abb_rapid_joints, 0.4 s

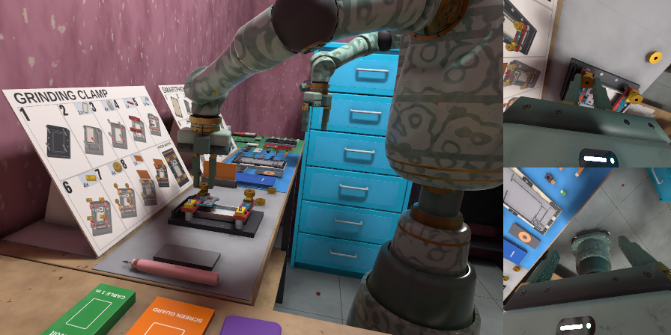R joints 99 14 -115 93 -109 77 -125, 446 -44 149, 0 0 -100, 0 -100 0, 110. L joints 25 78 -45 94 -126 79 -57, 362 507 68, 0 -1 -100, -74 -67 0, 22. Torso joints 389. Base. Camera -208 950 310, 67 -70 -27, -71 -70 7
T_ROB_R: MoveAbsJ [98.7,14.4,-115.2,93.0,-109.0,77.5,-124.7], vmax, fine, tool0;
T_ROB_R: g_MoveTo 110.0;
T_ROB_L: MoveAbsJ [24.8,77.8,-44.5,94.0,-126.4,79.4,-57.3], vmax, fine, tool0;
T_ROB_L: g_MoveTo 22.4;
Set_torso [388.6];
Set_base [0.0,0.0,0.0];

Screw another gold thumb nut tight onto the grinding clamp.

T_ROB_R: MoveAbsJ [98.7,14.4,-115.2,93.1,-109.1,77.5,-124.6], vmax, fine, tool0;
T_ROB_L: MoveAbsJ [28.8,79.0,-49.6,94.2,-124.8,78.0,-110.6], vmax, fine, tool0;
T_ROB_L: g_MoveTo 12.5;
Set_base [0.0,0.1,0.0];
